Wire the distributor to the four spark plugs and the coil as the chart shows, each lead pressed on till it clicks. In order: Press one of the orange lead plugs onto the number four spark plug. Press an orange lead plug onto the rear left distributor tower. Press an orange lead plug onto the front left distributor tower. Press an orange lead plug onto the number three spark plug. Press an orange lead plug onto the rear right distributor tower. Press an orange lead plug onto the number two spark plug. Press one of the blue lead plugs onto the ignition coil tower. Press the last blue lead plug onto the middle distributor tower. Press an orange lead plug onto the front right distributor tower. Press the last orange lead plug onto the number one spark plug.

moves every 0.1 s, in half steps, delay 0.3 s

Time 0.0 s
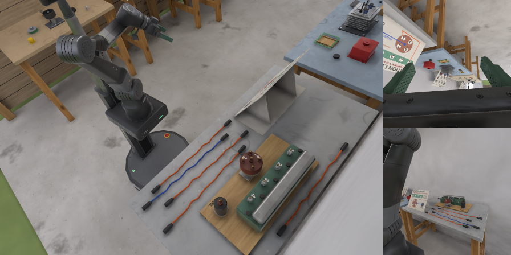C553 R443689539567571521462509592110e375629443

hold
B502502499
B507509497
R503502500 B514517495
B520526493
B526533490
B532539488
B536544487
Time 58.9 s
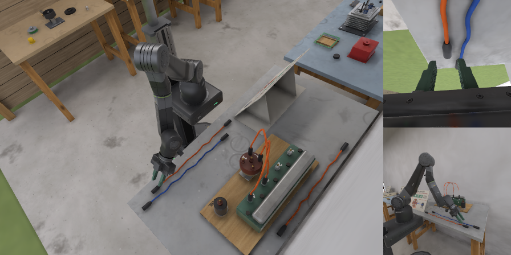C553 R421769368456577453573500431035e445639428

R488528489499502502500
R490520493499502502500
R494514495500502500500
R497508498
hold
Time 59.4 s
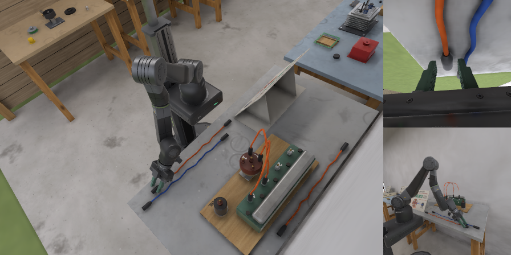C553 R418777365454576454571500430035e442646421

hold
R502500501500500500465
hold
hold
hold
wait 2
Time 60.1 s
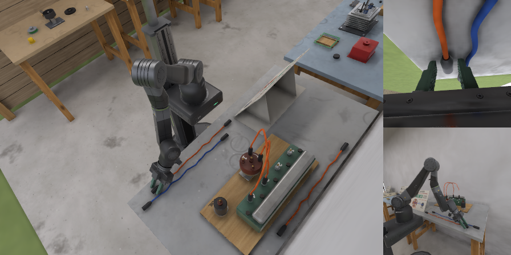C553 R417778364454577455571500429020e441647421

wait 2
R502492501500502500500
R502482501498502499500
R506470502496506495500
R509460504496512489500
R516450505492518484500
R524446505490522480500
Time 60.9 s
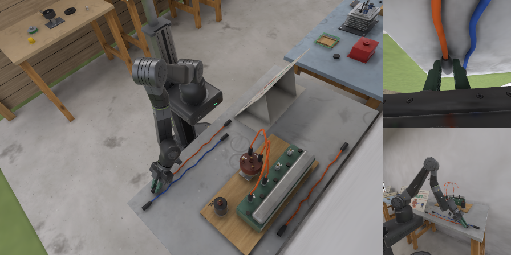C553 R418775364454577455570499428019e443644423

R532444507491524478500
R537442508490526477500
R537442508490528477500
R535442507490526477500
R538444506490526477500
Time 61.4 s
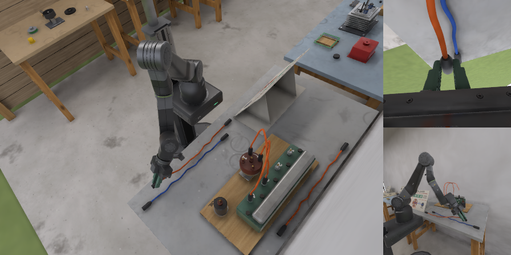C553 R424761365460581457553482417019e452632434

R538444506490528477500
R538444506490528477500
R537444508490526477500
R541446509490526477500
R544448508490526477500
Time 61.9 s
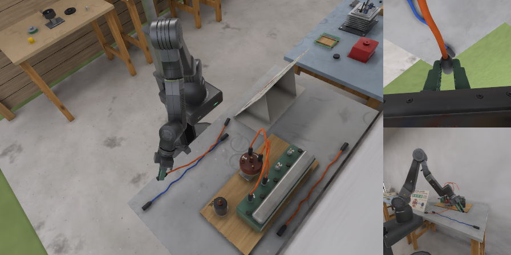C553 R434745367467584457525464410019e464622447

R545450507491526476500
R548452506491526476500
R552456504490528477500
R552460507490528477500
R556470509488526476500
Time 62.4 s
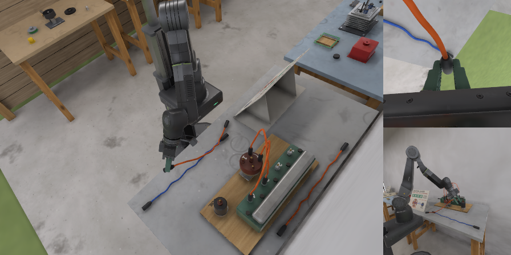C553 R445730368476586456493453412019e469616461

R559480512488524476500
R562494514488526476500
R565504517491526476500
R567510518491524476500
R567510518491522476500
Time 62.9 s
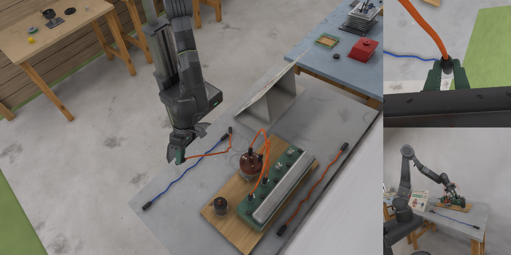C553 R461721371483586452461449423019e472613470

R568512519495510476500
R570512520500494477500
R570512520504482475500
R572512522508474476500
R574512521507472478500
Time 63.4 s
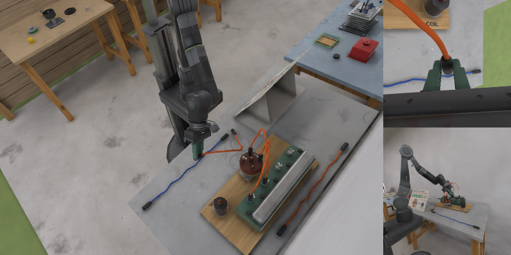C553 R479724376493585448439455435019e476612473

R576512522507470478500
R573512523510470477500
R573512523510470477500
R573510523508470476500
R572510522508470476500
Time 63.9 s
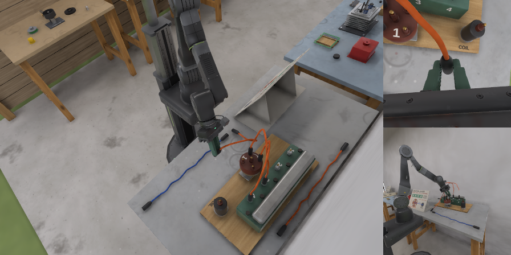C553 R499727381523586455449472419019e477612474

R564510508508470476500
R556510495508470476500
R547512478508470476500
R538514463507470478500
R531518456507472478500
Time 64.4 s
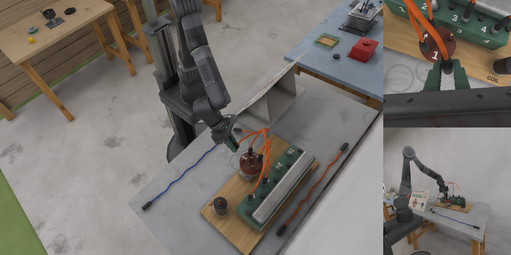C553 R518730385551581472468487406019e479615464

R530518457507474478500
R528520466507476480500
R524520478505480484500
R518518489503488490500
R512512497502494494500
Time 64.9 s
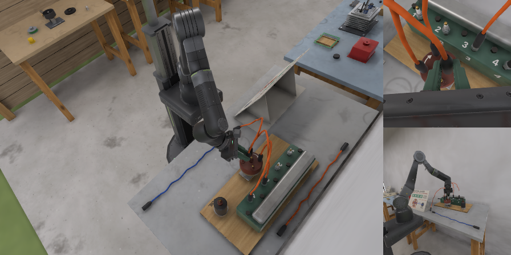C553 R529735374573569495495499400019e480626442

R508506503
hold
hold
hold
hold
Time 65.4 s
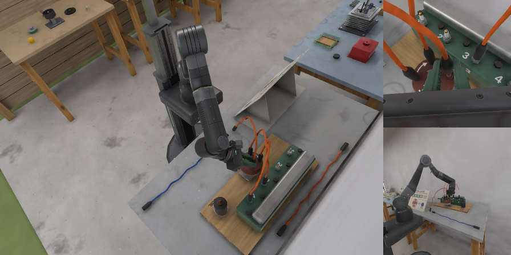C553 R532737373577564501501500400019e481630436

R497508500
R497516500
R498522499
R499526502
R500526503
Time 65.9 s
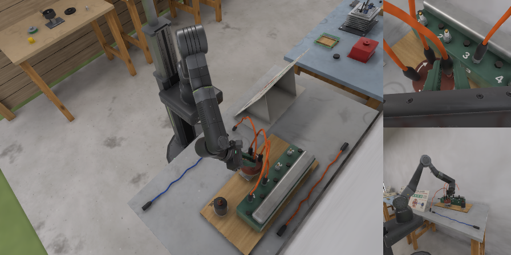C553 R532739373576564501501500400019e481631435

R502524501
R502526501499500502500
R504526501
R504524501
hold
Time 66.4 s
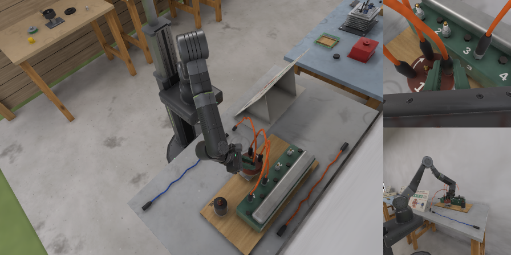C553 R532744373577564501501500400019e482634431

R500508500
R499500502
R499498502
hold
hold
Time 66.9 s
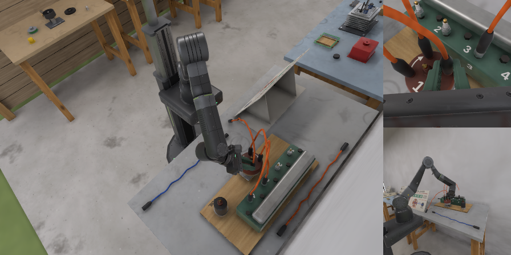C553 R532745373577564501501500400019e482634431

hold
hold
R497498500500500500510
R497498500500500500508
hold
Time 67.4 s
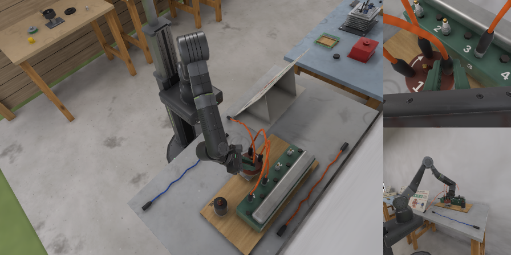C553 R532745373576565501501500400019e482634431

hold
hold
hold
hold
hold
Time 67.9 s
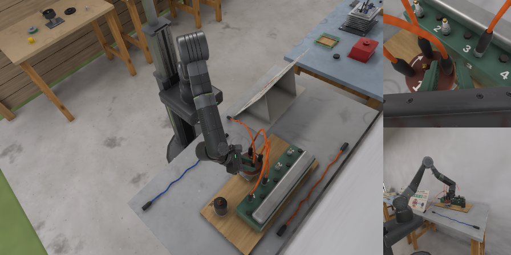C553 R531745373576565501501500400027e482634432

R496494502
R490488503
R482480507502502501500
R474476515503504502500
R467476533509506504500
R463484552515510506508
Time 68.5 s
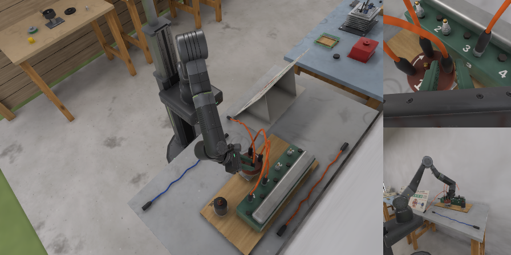C553 R529742373576565500500501400027e481632433

R464494571518516509500
R466502587523518513500
R468508596525518514500
R471514598525518514500
R475518599525520514500
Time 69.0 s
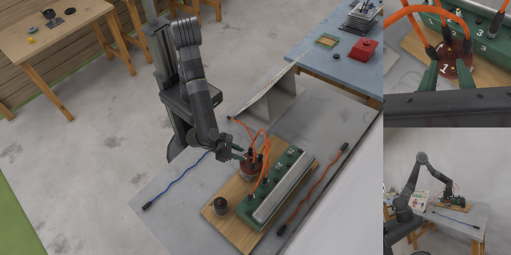C553 R520739389571570502488514402035e477624445

R478520602525520514500
R478522602525518517500
R480522600525516517500
R484524601525514517500
R486526602526514519500
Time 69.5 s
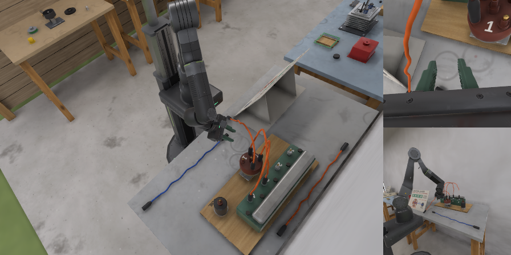C553 R513744416562578506467533412035e476617460

R487528600526514519500
R490530600526516519500
R493534592526516519500
R496536582525514517500
R496536562522512514500
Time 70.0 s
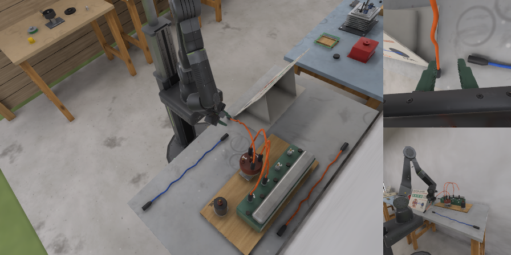C553 R509751443550585517448545428035e478614468

R497534543519512514500
R501528526514508511500
R503520512508504506500
R502510504503502502500
hold
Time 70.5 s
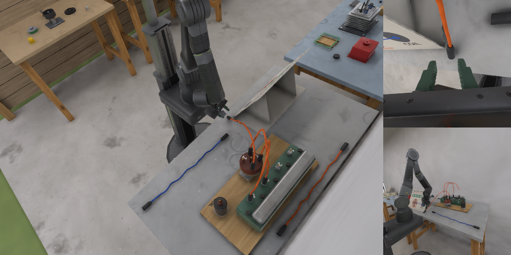C553 R508760459541587528434549444035e486617462

hold
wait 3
R500500497
hold
hold
hold
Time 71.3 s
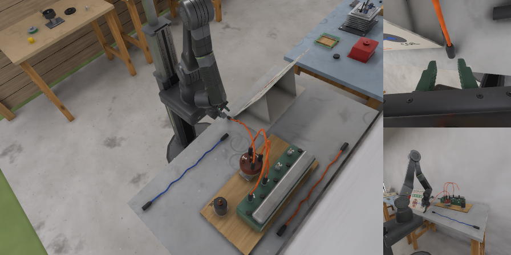C553 R509761459540587529433550445035e487618461

R505514504
R510530507498498499500
R513542510
R516548512496496499500
R517544510494496498500
R514536508
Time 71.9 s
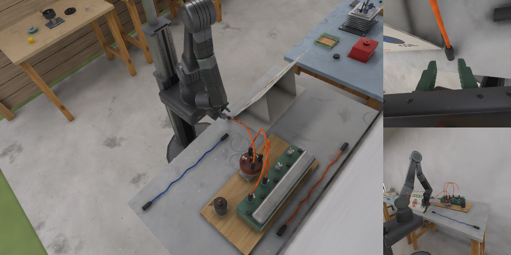C553 R510765460540587529434550444035e492622454

R508528506497498498500
R505520504
R502510504498498499500
hold
hold
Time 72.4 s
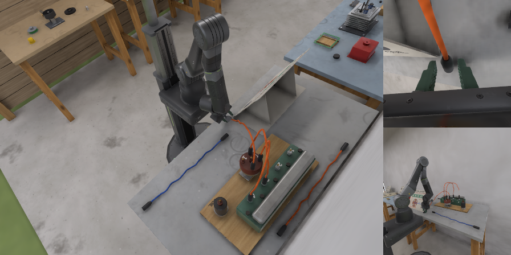C553 R514775462541587527436548441035e499630443

R500500500500500500465
hold
hold
hold
hold
hold
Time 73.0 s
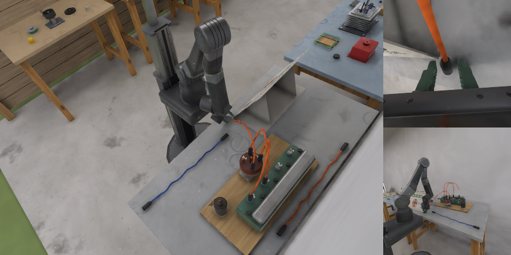C553 R514776462541587527436548440025e499631443

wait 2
R500494500500502500500
R501484498499504502500
R503470492498508503500
R505458484498514503500
R508446466495520504500
R513438452492526507500
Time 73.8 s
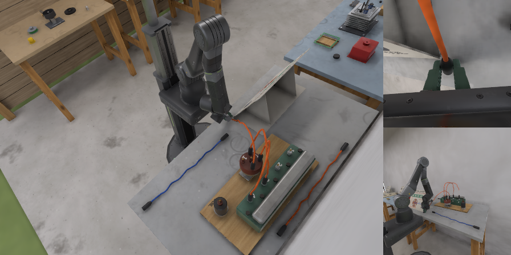C553 R514773461541588526435547441019e498626449

R519434439491528508500
R522434428491530508500
R522432424491532506500
R521432426491532506500
R521432426491532508500
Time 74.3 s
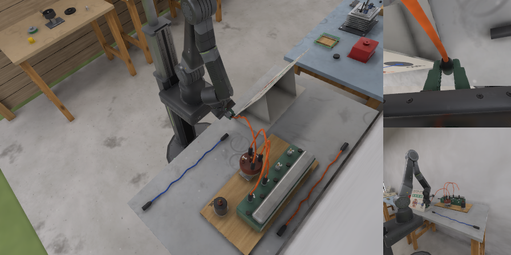C553 R518755447539592510419539456019e486614473

R521432426491532508500
R518428433491532506500
R516424439491532506500
R513424447491532508500
R515426451491532508500
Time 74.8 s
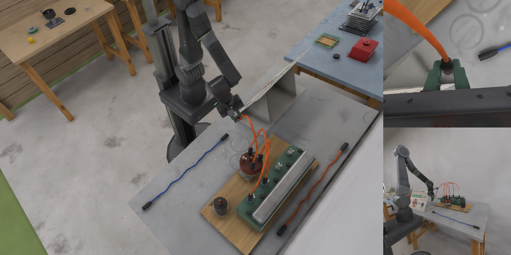C553 R523738429534594493408531477019e477610487

R523438447490530507500
R533456443488528509500
R545478431484522511500
R554494423478518513500
R560502417475516513500
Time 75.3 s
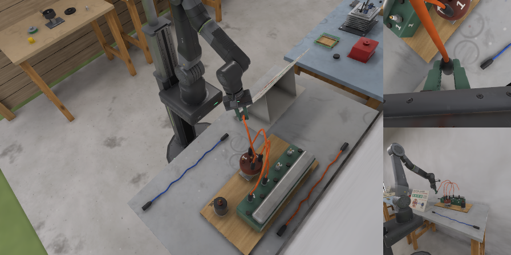C553 R528718414522595476403523502019e476610490

R560504417474516515500
R559508419474514515500
R557514425474514515500
R551528436475514513500
R544544445475514513500
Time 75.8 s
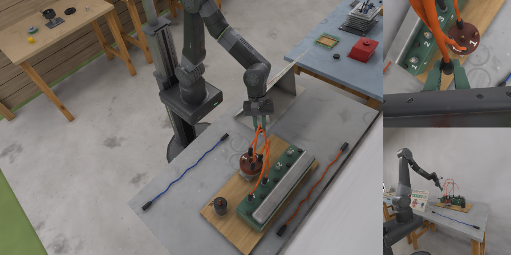C553 R545717390502588453402511516019e495615476

R533560457474514515500
R525570467475514513500
R515566474479512512500
R506554479483510510500
R499536484488506506500
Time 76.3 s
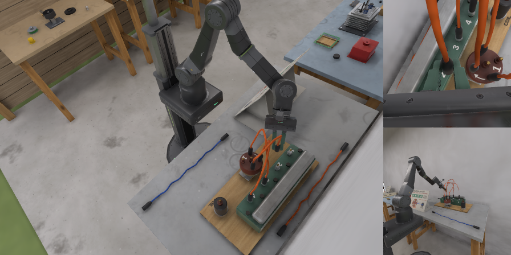C553 R556727376484575436404503527019e516628462

R496520489495504504500
R495508494
R498504499500500500500
hold
hold
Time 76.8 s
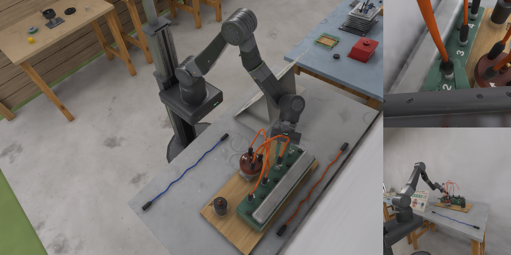C553 R557738372475566429406500534019e524636456

hold
hold
R496500502
R496498502
hold
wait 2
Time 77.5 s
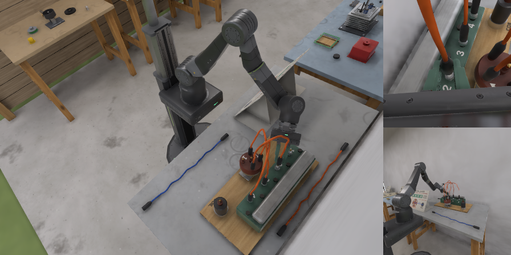C553 R557738372475566429406500534019e524636456

hold
R497508500
R497516500
R497522500
R499524502
R498524499
R498526499
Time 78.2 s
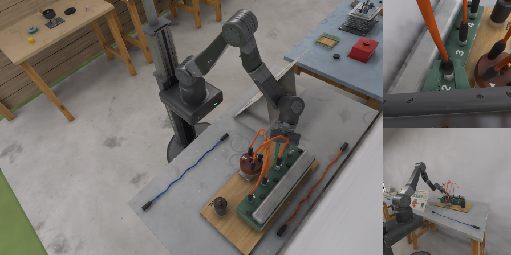C553 R557740372475566429406500534019e525637455

R497526498501500498500
R496526495
R496526495
R497516498
R498508499
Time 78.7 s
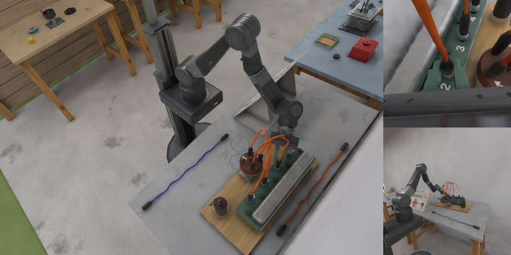C553 R557746371475566429406500533019e527640453

R499500502
R499498502
hold
hold
R497498500500500500510
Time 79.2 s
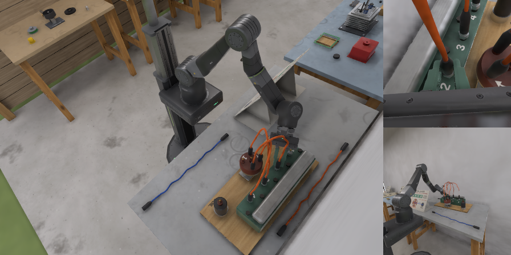C553 R557746371475566429406500533019e527639453

R497498500500500500508
hold
hold
hold
hold
hold
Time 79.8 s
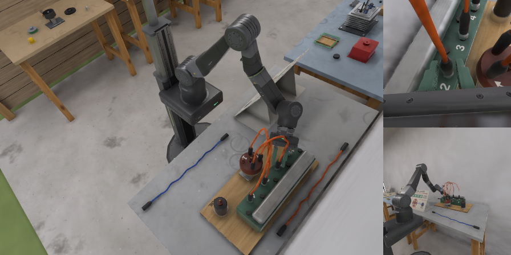C553 R556745371475566429406500534027e526639453

hold
R501494506
R502486511
R501478518502498501500
R496470525502496504500
R486462532504490508500
R472460534509486512508
R455462536511480516500
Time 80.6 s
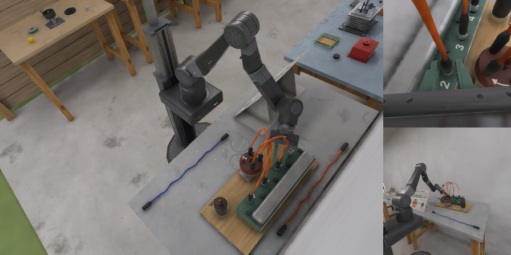C553 R557742374475567430405499532027e525636457

R445464536513476520500
R437464537514474521500
R435464536514474521500
R435466536514474521500
R435468536516476522500
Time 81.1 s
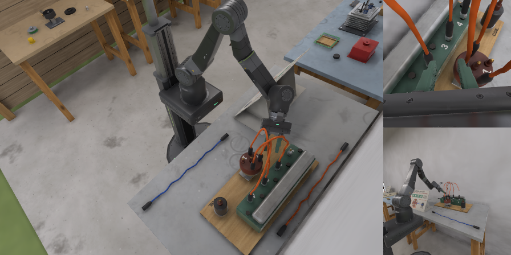C553 R545730385479570432402481511035e511624467

R435468533516476522500
R433472529513474522500
R431484518513474522500
R429496504516474522500
R428510493516474522500
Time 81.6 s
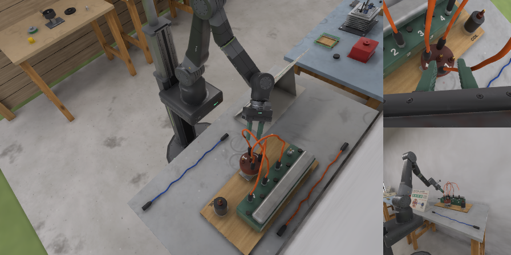C553 R527721394481575437409463483034e493614478

R426520484515476524500
R426526479513476522500
R425528476514474521500
R425528476514474521500
R425526476513474522500
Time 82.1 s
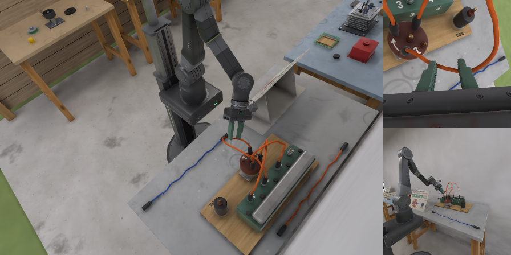C553 R510723392480579442423451459035e485613478

R427526477515474524500
R427526477515474524500
R427526474513474522500
R425526476514474521500
R427526477514474521500
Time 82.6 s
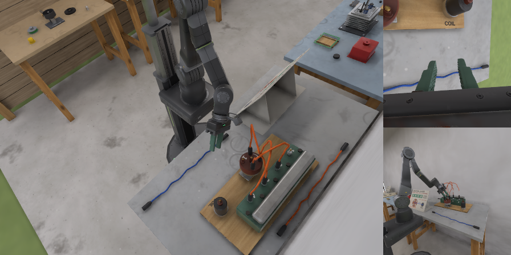C553 R489731385477583449448445435035e482614470

R427524477513474522500
R425524476512474524500
R425524476512474521500
R427526474513474522500
R428526473513474522500
